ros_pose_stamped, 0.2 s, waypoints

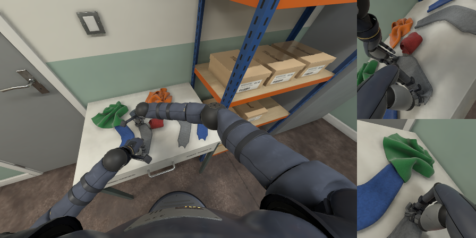R 572 199 816, 1 1 -100, 77 64 2, 0, tips 15 39 125, 22 51 126, 6 50 126, -13 47 121, -28 49 109. L 387 160 816, 3 0 -100, -99 17 -3, 0, tips 15 -38 126, 22 -50 126, 7 -50 126, -13 -47 122, -28 -49 109. Base. Head -5 52. Camera 123 -7 1408, 61 -5 -79, -9 -100 0
right_pose: {position: {x: 0.5717, y: 0.1986, z: 0.8162}, orientation: {x: 0.423, y: 0.906, z: 0.007, w: 0.002}}
right_gripper: {position: 0.0000}
right_thumb: {thumb_x: 0.0152, thumb_y: 0.0389, thumb_z: 0.1247}
right_index: {index_x: 0.0218, index_y: 0.0512, index_z: 0.1259}
right_middle: {middle_x: 0.0061, middle_y: 0.0500, middle_z: 0.1257}
right_ring: {ring_x: -0.0127, ring_y: 0.0472, ring_z: 0.1212}
right_little: {little_x: -0.0280, little_y: 0.0490, little_z: 0.1094}
left_pose: {position: {x: 0.3871, y: 0.1601, z: 0.8161}, orientation: {x: -0.644, y: 0.765, z: -0.009, w: 0.010}}
left_gripper: {position: 0.0000}
left_thumb: {thumb_x: 0.0147, thumb_y: -0.0381, thumb_z: 0.1257}
left_index: {index_x: 0.0219, index_y: -0.0499, index_z: 0.1255}
left_middle: {middle_x: 0.0069, middle_y: -0.0496, middle_z: 0.1259}
left_ring: {ring_x: -0.0126, ring_y: -0.0466, ring_z: 0.1218}
left_little: {little_x: -0.0280, little_y: -0.0494, little_z: 0.1095}
base: {forward: 0.0000, left: 0.0000, turn_left: 0.000}
head: {pan: -0.088, tilt: 0.907}

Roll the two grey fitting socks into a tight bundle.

right_pose: {position: {x: 0.5727, y: 0.1986, z: 0.8190}, orientation: {x: 0.423, y: 0.906, z: 0.006, w: 0.002}}
right_thumb: {thumb_x: 0.0197, thumb_y: 0.0763, thumb_z: 0.1044}
right_index: {index_x: 0.0185, index_y: 0.0275, index_z: 0.1140}
right_middle: {middle_x: 0.0047, middle_y: 0.0383, middle_z: 0.1192}
right_ring: {ring_x: -0.0127, ring_y: 0.0480, ring_z: 0.1211}
left_pose: {position: {x: 0.3872, y: 0.1602, z: 0.8190}, orientation: {x: -0.644, y: 0.765, z: -0.008, w: 0.008}}
left_thumb: {thumb_x: 0.0202, thumb_y: -0.0796, thumb_z: 0.1033}
left_index: {index_x: 0.0185, index_y: -0.0287, index_z: 0.1145}
left_middle: {middle_x: 0.0047, middle_y: -0.0372, middle_z: 0.1190}
left_ring: {ring_x: -0.0126, ring_y: -0.0465, ring_z: 0.1218}
left_little: {little_x: -0.0279, little_y: -0.0494, little_z: 0.1095}
head: {pan: -0.086, tilt: 0.907}
